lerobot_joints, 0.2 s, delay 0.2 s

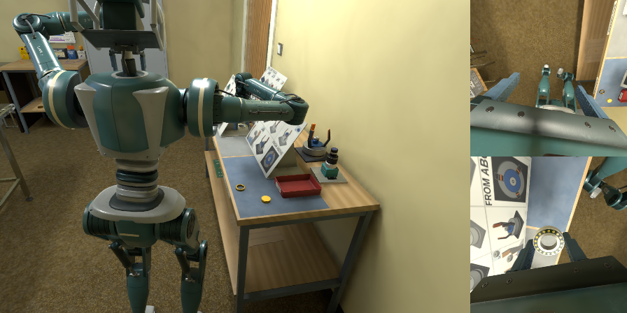R joints 71 66 -66 113 -95 99 4, 412 -313 195, 0 0 -100, -65 76 0, 55. L joints 138 40 -108 104 -52 97 -120, 382 167 420, 0 0 -100, 0 -100 0, 110. Torso joints 424. Base. Camera -734 -360 684, 87 5 -50, 8 -100 3
{"right_j1.pos": 70.7, "right_j2.pos": 66.4, "right_j3.pos": -66.0, "right_j4.pos": 112.9, "right_j5.pos": -94.8, "right_j6.pos": 98.6, "right_j7.pos": 4.3, "right_grip.pos": 50, "left_j1.pos": 138.4, "left_j2.pos": 40.3, "left_j3.pos": -107.7, "left_j4.pos": 103.7, "left_j5.pos": -51.8, "left_j6.pos": 96.7, "left_j7.pos": -120.1, "left_grip.pos": 100, "t1.pos": 423.7, "forward.pos": 0.0, "left.pos": 0.0, "turn_left.pos": 0.0}

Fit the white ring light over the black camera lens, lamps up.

{"right_j1.pos": 75.7, "right_j2.pos": 79.2, "right_j3.pos": -59.4, "right_j4.pos": 111.2, "right_j5.pos": -86.5, "right_j6.pos": 106.4, "right_j7.pos": -0.5, "right_grip.pos": 44, "left_j1.pos": 138.4, "left_j2.pos": 40.3, "left_j3.pos": -107.7, "left_j4.pos": 103.7, "left_j5.pos": -51.8, "left_j6.pos": 96.7, "left_j7.pos": -120.1, "left_grip.pos": 100, "t1.pos": 423.7, "forward.pos": 0.0, "left.pos": 0.0, "turn_left.pos": 0.0}
